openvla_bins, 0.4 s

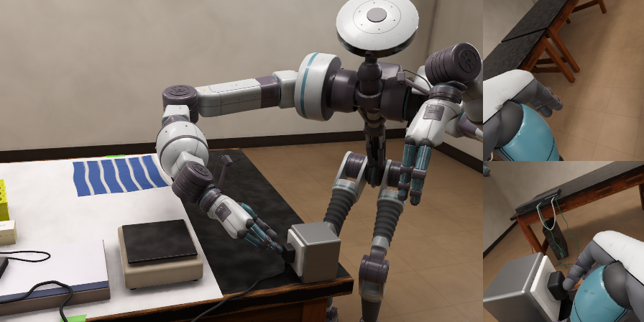R 77 196 1222, 78 53 32, 14 35 -93, 30, tips 21 24 154, 21 95 155, 9 54 92. L 355 41 1020, -4 93 36, 47 -30 83, 119, tips 22 14 152, 30 -130 154, 6 -130 154. Camera 693, 4 -93 -36

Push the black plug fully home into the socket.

119 129 126 128 133 130 68 128 124 128 128 131 128 128 128 128 128 128 128 128 128 128 255 128 128 128 128 128 128 128 128 128
